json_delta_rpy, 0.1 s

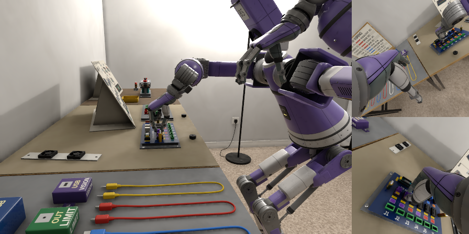R 609 112 46, -1 0 -100, 100 -2 -1, 1, tips 15 35 124, 16 57 126, 7 45 63, -10 43 56. L 348 367 259, 0 0 -100, -100 0 0, 96, tips 15 12 123, 21 -106 124, 4 -106 125, -13 -107 122. Base. Camera 633 942 317, -10 -96 -26, -99 10 1

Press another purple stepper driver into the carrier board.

{"right": {"position": {"x": 0.0, "y": 0.0, "z": -0.9}, "grip": 0.00, "thumb": {"thumb_x": -1.0, "thumb_y": -14.0, "thumb_z": 5.0}, "index": {"index_x": -2.0, "index_y": 14.0, "index_z": 6.0}}}
